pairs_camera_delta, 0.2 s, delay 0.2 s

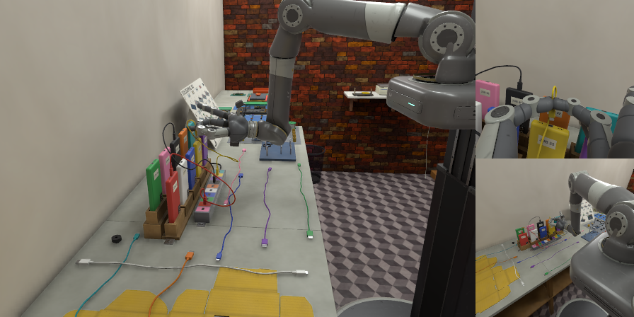R -139 -109 1246, -99 -5 -14, -11 -44 89, 0, tips 0 -14 158, 30 126 156, 0 5 161, -30 50 186. Base. Camera 1338, -1 -94 -34

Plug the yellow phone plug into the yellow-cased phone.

position x=+1 y=+0 z=+3 rotation rx=-5.8 ry=-2.7 rz=+2.2 thumb thumb_x=+0 thumb_y=+7 thumb_z=-5 index index_x=+0 index_y=+0 index_z=+0 middle middle_x=+0 middle_y=-11 middle_z=-7 ring ring_x=+0 ring_y=+0 ring_z=+0 | base forward=+0 left=+0 turn_left=+0.0
